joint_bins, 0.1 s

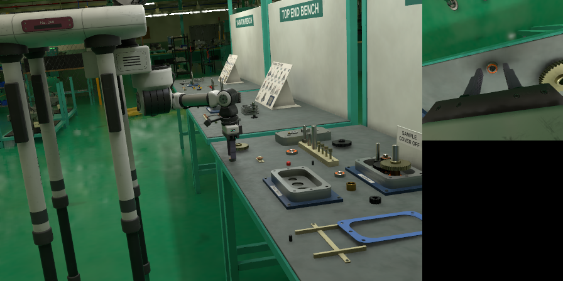R joints -99 81 95 139 100 93 141, 516 154 847, 0 0 -100, 0 100 0, 45. Torso joints 635. Base. Camera 219 -1480 1309, 13 96 -23, 98 -15 -9

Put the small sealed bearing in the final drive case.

128 128 129 128 129 128 128 104 128 128 128 128
